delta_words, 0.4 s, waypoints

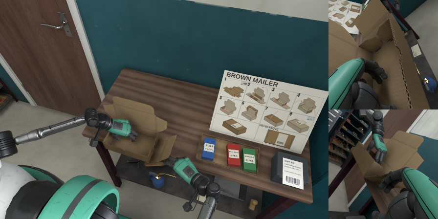R 23 938 405, -41 80 44, -54 -60 59, 45, tips 15 17 124, 24 77 126, 6 77 125, -10 40 66, -21 39 60. L -187 938 554, 3 98 17, -100 2 5, 53, tips 15 -10 125, 23 -79 126, 7 -76 126, -10 -40 66, -21 -39 59. Base. Camera 1737, -1 79 61, 100 1 0

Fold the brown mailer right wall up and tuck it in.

R left 7 up 32 away 29 tipaway 3 ccw 16 tipleft 3 open 1t500501500i500501500m500502500r500500500l500500500 L left 2 down 15 tipaway 0 close 22t501481498i501505500m500500500r500500500l500500500 B500500500
